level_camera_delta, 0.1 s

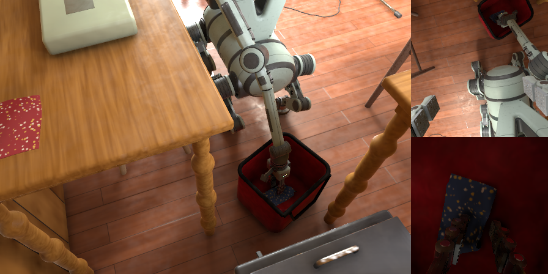R 243 1243 605, 6 99 -12, -47 14 87, 33. L 371 469 827, 0 100 0, -94 0 -33, 116. Camera 1276, -4 82 57, 100 4 0

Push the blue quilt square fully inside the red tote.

R500503500500500500494 L500500500
